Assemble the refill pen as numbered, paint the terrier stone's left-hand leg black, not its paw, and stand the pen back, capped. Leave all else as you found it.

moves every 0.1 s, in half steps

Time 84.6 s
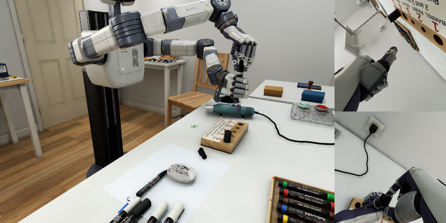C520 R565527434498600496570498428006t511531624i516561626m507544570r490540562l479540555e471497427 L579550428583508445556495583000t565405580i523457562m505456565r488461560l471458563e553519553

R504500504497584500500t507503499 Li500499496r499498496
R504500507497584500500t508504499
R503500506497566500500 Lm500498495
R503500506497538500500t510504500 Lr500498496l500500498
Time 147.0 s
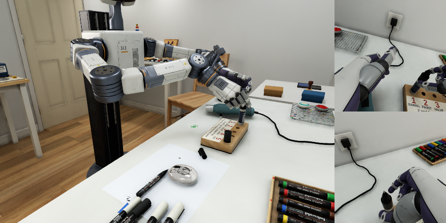C520 R569560430565573523536498407024t515520624i515574625m506543573r490540563l478539557e453537410 L570558459484564425402500520000t564404580i523420605m505416611r487422606l468432591e555533583

Rm500501501r500500502l500500502
Rr500500502
Rm500500501l501500502
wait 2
R487486496
R475472491
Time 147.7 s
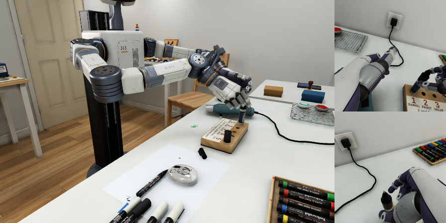C520 R569559430564573523536498407024t515520624i515574625m506543575r490540566l479539560e452536410 L570558459484564425402500520000t564404580i523420605m505416611r487422606l468432591e555534583

R466462488
R463464483
R452484457
R438504429e418498463
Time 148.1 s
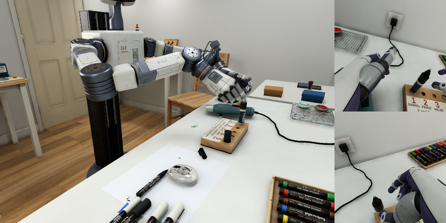C520 R562553426565573523536497407024t515520624i515574625m506543575r490540566l479539560e446534406 L570558459484564425402500520000t564404580i523420605m505416611r487422606l468432591e555533583

R427522409501498499500e403500461
R426524402503498497500e394496464
R426524405
R429524405504500499500
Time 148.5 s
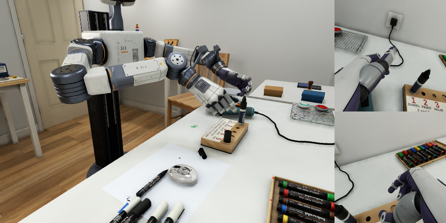C520 R548557409565572524536498407024t515520624i515574625m506543575r490540566l479539560e428534399 L570558459484564425402500520000t564404580i523420605m505416611r487422606l468432591e555534583

R434530410
R448538419504500499500
R483548452
R517550486
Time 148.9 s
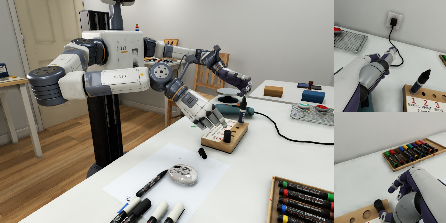C520 R538563394566571526536500407024t515520624i515574625m506543575r490540566l479539560e415535398 L570557459484564425402500520000t564404580i523420605m505416611r487422606l468432591e555534583

R527538507
R517516506
hold
hold
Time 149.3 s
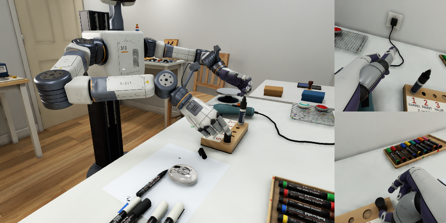C520 R542568395566571526536500407024t515520624i515574625m506543575r490540566l479539560e418538399 L570558459484564425402500520000t564404580i523420605m505416611r487422606l468432591e555534583

hold
R513514504
R523524509e524506504
R524526510
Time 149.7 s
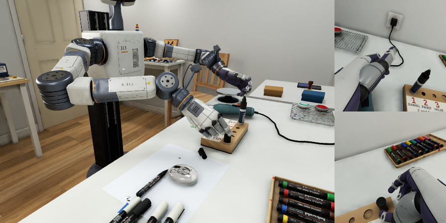C520 R544570396566571526536500407024t515520624i515574625m506543575r490540566l479539560e420539399 L570558459484564425402500520000t564404580i523420605m505416611r487422606l468432591e555534583

R517516506t500505500i500496500
R510512504
R508512503i500496500
Rt500503500i500496500
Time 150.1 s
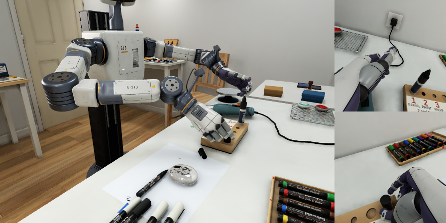C520 R546573397566571526536500407018t515524624i515570625m506543574r490540566l479539560e423540400 L570558459484564425402500520000t564404580i523420605m505416611r487422606l468432591e555534583

Rt500503500i500496500
Rt500503500i500496500
Rt500504500i500496500
Rt500504500i500496500
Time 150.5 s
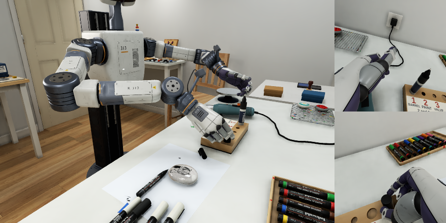C520 R547573397566571526536500407012t515527624i516566625m506543574r490540566l479539560e423540400 L570558459484564425402500520000t564404580i523420605m505416611r487422606l468432591e555534583

Rt500504500i500496500
Rt500499500i500496500
Rt500506498i500494498m500500499l500500499
Rt501514496i502488496m500500497r500500497l500500497
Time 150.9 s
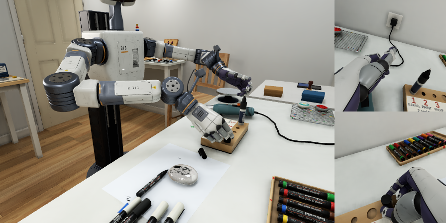C520 R547573397566571526536500407010t515528624i515563626m506543574r490540566l479539560e423540400 L570558459484564425402500520000t564404580i523420605m505416611r487422606l468432591e555534583

Rt502521493i503483493
Rt502519494m500500497r500500497l501500497
R501494501t502519494i503483494m500500497r500500497l501501498
R501484501m500500497l501501498
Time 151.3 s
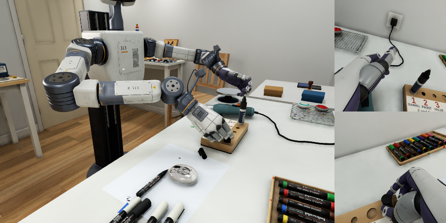C520 R547573397566571526536500407007t515531624i516562625m506543570r490540562l479540556e423540400 L570558459484564425402500520000t564404580i523420605m505416611r487422606l468432591e555534583

R506460509i502483494m500500497r500500497l500500498
R513432518
R521410530m500500497r500501497l500500498
R525398537e535458499
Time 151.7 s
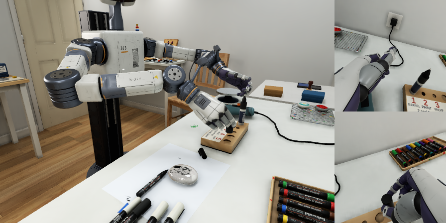C520 R549562400566571526536500407007t515531624i515562625m507544567r490540559l479540554e426537400 L570558459484564425402500520000t564404580i523420605m505416611r487422606l468432591e555534583

R527398541m500500497r500501498l500501498e540452500
R529398544
R536412554m500501498r500501498
R548434571
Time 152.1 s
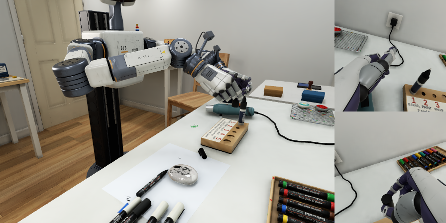C520 R554544408566571526536500407007t515531624i515562625m507544564r490541557l478541552e434529400 L570558459484564425402500520000t564404580i523420605m505416611r487422606l468432591e555534583

R559460585m500501498r499501499l500501499
R564482594e586490536
R559502585e573492534
R546512570e559500532
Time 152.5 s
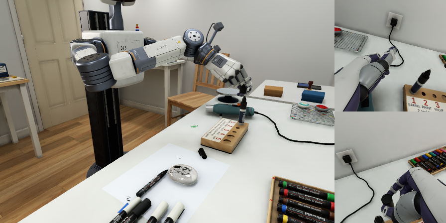C520 R565539424566571526536500407007t515531624i515562625m507545562r490542556l478542551e449526406 L570558459484564425402500520000t564404580i523420605m505416611r487422606l468432591e555533583

R529520547e539506523
R514526523
R504524507
hold
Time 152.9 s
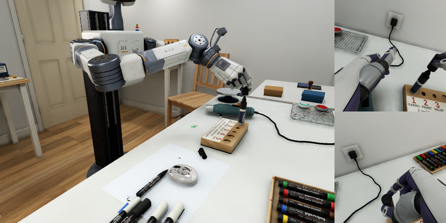C520 R569543430566571526536500407007t515531624i515562625m507545562r490542556l478542551e454528409 L570558459484564425402500520000t564404580i523420605m505416611r487422606l468432591e555534583

hold
hold
R500510500
R501520499
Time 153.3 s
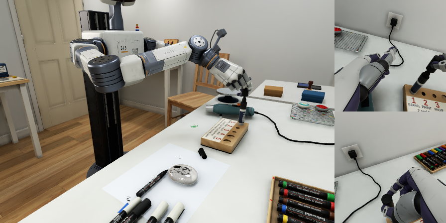C520 R569545430566571526536500407007t515531624i515562625m507545562r490542556l478542551e454528409 L570558459484564425402500520000t564404580i523420605m505416611r487422606l468432591e555533583

R501528499
R501526499
R500520500
R499514501t502514496i502487496r500501500
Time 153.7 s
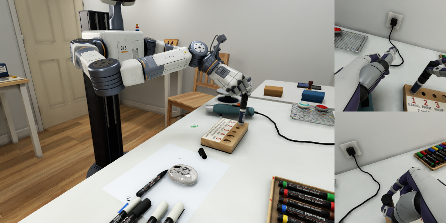C520 R569549430566571526536500407008t515531624i515562625m507545562r490542556l478542551e453531409 L570558459484564425402500520000t564404580i523420605m505416611r487422606l468432591e555534583

R500508500t501505499i501495499
R500504500t500499500i500501500r500499500
Rt500497500i500503500r500499500
Rt500495500i500505500
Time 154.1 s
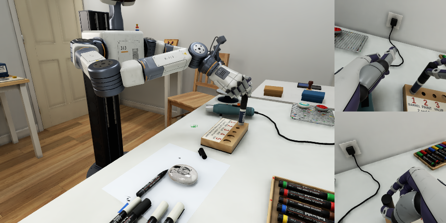C520 R569550430566571526536500407012t515528624i515565625m507545562r490542556l478542551e453532409 L570558459484564425402500520000t564404580i523420605m505416611r487422606l468432591e555533583

Rt500490500i500510500m500499505r500499504l500498504
Ri500508500m500499506l500499503
Rt501495500m500500506r500499507l501498506
Rm500500506
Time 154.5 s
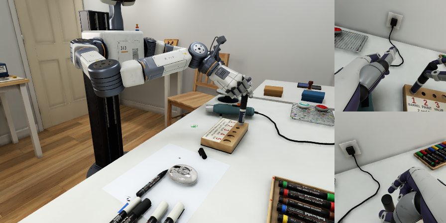C520 R569550430566571526536500407024t515520624i515574625m507544568r490540561l478540555e453532409 L570558459484564425402500520000t564404580i523420605m505416611r487422606l468432591e555534583

Rm500500506r500500504l500500503
Rr500500502l500500502
Rr500500502
hold
Rl501500501
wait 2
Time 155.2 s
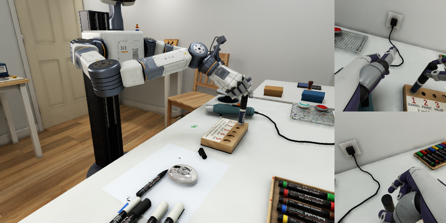C520 R569550430566571526536500407024t515520624i515574625m507544574r490540566l479539559e453532409 L570558459484564425402500520000t564404580i523420605m505416611r487422606l468432591e555534583

R482482493
R461468483500498500500 L500496500501502496500
R437472464501492496500 L499476499510510473500
R423498453506484492500e400508455 L496454496520518449500
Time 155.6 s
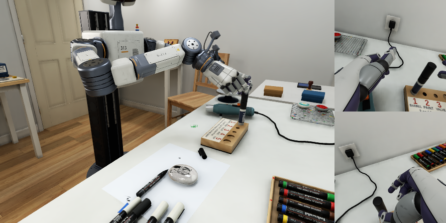C520 R562545426566570528539500408024t515520624i515574625m507544574r490540566l479539559e447530406 L571556459488568428403508524000t564404580i523420605m505416611r487422606l468432591e555533583

R416528440509478486500e370520454 L493440487527524434500
R414546433509474483500e357520461 L492442477530528431500
R413558431510470482500 L498452452529532432500
R418554434510470485500 L502466425526536438500e503448432
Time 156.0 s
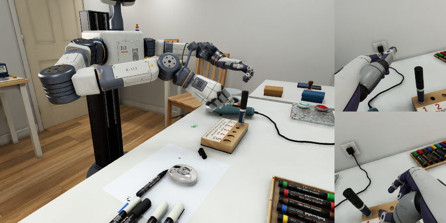C520 R546554415567561543554500416024t515520624i515574625m507544574r490540566l479539559e423534399 L570546454509581442421541545000t564404580i523420605m505416611r487422606l468432591e556523577

R444536454507480490500 L505482400523538446500e498460412
R475516477503492494500e466494497 L506494390519536456500e491464405
Re493502501 L506502387516536462500e482470399
L506510393514534466500
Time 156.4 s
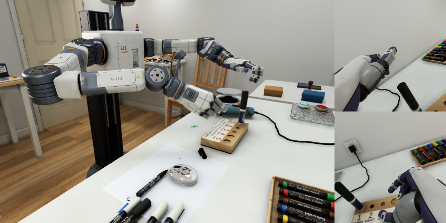C520 R541557411566558548559500419024t515520624i515574625m507544574r490540566l479539559e412534397 L572545434520584449448553567000t564404580i523420605m505416611r487422606l468432591e555516560

L505528411512528472500
L502554439509518480500
L502576470504510490500
L502576487
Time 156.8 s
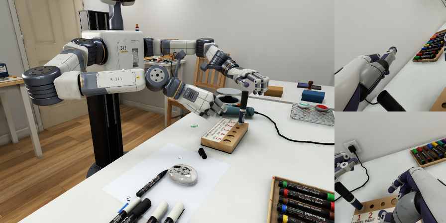C520 R541557411566558548559500419024t515520624i515574625m507544574r490540566l479539559e412535398 L573555423524584452463554576000t564404580i523420605m505416611r487422606l468432591e552517548

L501554499
hold
hold
hold
hold
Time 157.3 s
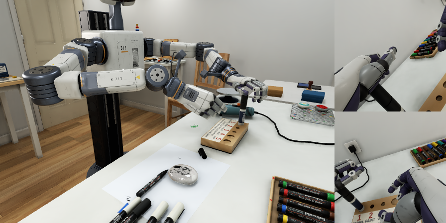C520 R541557411566558548559500419024t515520624i515574625m507544574r490540566l479539559e412535398 L573559423524584451463554575000t564404580i523420605m505416611r487422606l468432591e552523548

L500512500
L500522500
L500528500e499518499
L500526500e499512499
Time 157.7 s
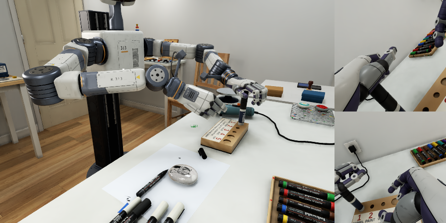C520 R541557411566558548559500419024t515520624i515574625m507544574r490540566l479539559e412535398 L573563423524584451463554575000t564404580i523420605m505416611r487422606l468432591e551525547

L501522499
R500498500 L501518499
L501518499
L500522500
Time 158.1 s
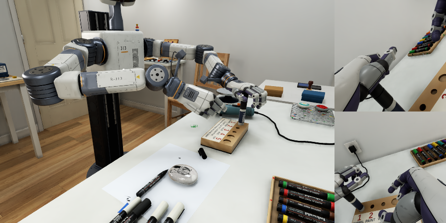C520 R541556411566558548559500419024t515520624i515574625m507544574r490540566l479539559e412535398 L573565423524584451463555575000t564404580i523420605m505416611r487422606l468432591e551526547

L501528499
L501532499
L504538499
L504540499
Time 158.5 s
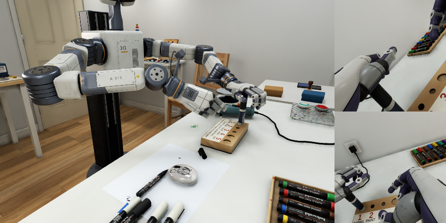C520 R540556411566558548559500419024t515520624i515574625m507544574r490540566l479539559e412535398 L572566423524584451464555575000t564404580i523420605m505416611r487422606l468432591e551527546

hold
L504540499
hold
hold
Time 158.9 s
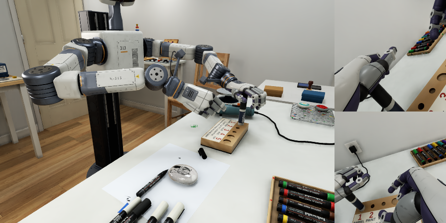C520 R540556411566558548559500419024t515520624i515574625m507544574r490540566l479539559e412535398 L572566423524584452463554576000t564404580i523420605m505416611r487422606l468432591e551527546

hold
L506526500
L506512500
L504494501
L503474500
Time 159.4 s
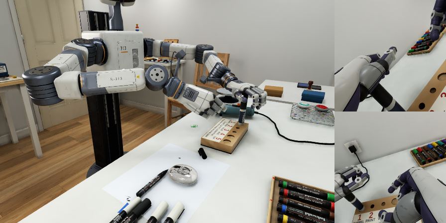C520 R541557411566558548559500419024t515520624i515574625m507544574r490540566l479539559e412535398 L573565423524585452463553576000t564404580i523420605m505416611r487422606l468432591e551526547

L500442500e504460507
Re500498500 L500412503e504438507
L498402516e507430518
L498410533e508432534
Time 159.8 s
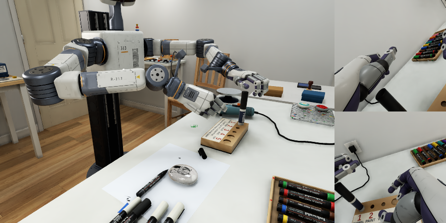C520 R541556411566558548559500419024t515520624i515574625m507544574r490540566l479539559e412534398 L573552424524584451463554575000t564404580i523420605m505416611r487422606l468432591e552516548

L498428558
L499448579
L499456593
L498462589
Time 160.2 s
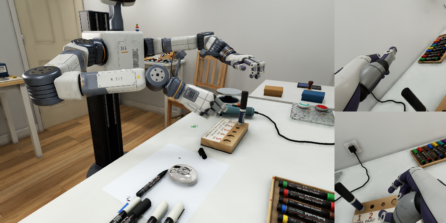C520 R541556411566558548559500419024t515520624i515574625m507544574r490540566l479539559e412535398 L572540437524584451463555575000t564404580i523420605m505416611r487422606l468432591e555508562

L498476561
L498490527
hold
hold
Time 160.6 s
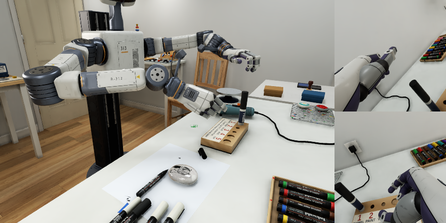C520 R541556411566558548559500419024t515520624i515574625m507544574r490540566l479539559e412535398 L572537445524584451463555575000t564404580i523420605m505416611r487422606l468432591e555507570

hold
hold
hold
hold
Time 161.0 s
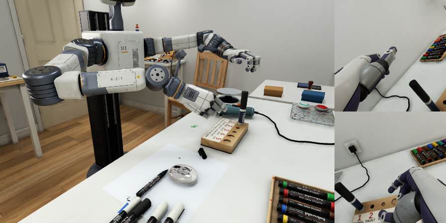C520 R541556411566558548559500419024t515520624i515574625m507544574r490540566l479539559e412535398 L572537445524584451463554575000t564404580i523420605m505416611r487422606l468432591e555507570

hold
hold
hold
hold
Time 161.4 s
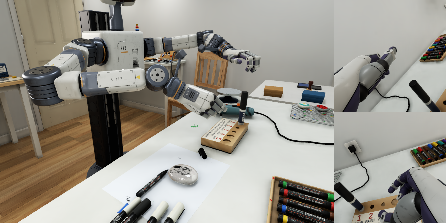C520 R541557411566558548559500419024t515520624i515574625m507544574r490540566l479539559e412535398 L572537444524584451463554575000t564404580i523420605m505416611r487422606l468432591e555507570

done
